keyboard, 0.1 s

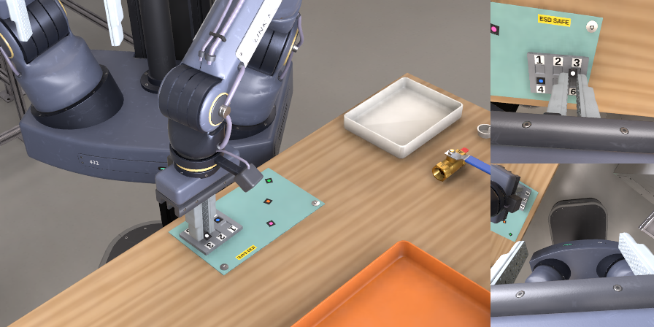R -244 504 894, 0 100 0, -98 0 18, 110. L -101 782 826, -5 100 5, -71 0 -71, 10. Camera 811, -3 63 78, 100 5 0

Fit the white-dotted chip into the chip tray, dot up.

L> x1
